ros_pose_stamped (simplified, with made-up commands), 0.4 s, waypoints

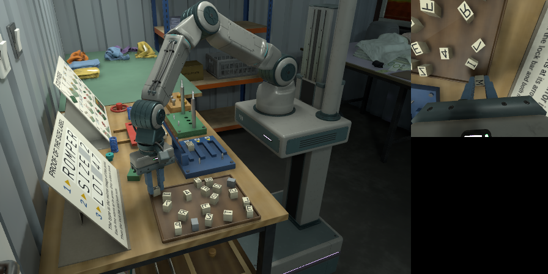R 613 244 32, 0 0 -100, 98 20 0, 21. Base. Camera 760 981 569, -34 -82 -46, -92 39 -1
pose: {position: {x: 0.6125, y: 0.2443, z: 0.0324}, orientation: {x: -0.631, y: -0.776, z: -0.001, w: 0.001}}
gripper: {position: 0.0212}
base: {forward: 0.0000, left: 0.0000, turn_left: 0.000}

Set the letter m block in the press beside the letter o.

pose: {position: {x: 0.6126, y: 0.2444, z: 0.0347}, orientation: {x: -0.631, y: -0.776, z: -0.001, w: 0.000}}
gripper: {position: 0.0000}
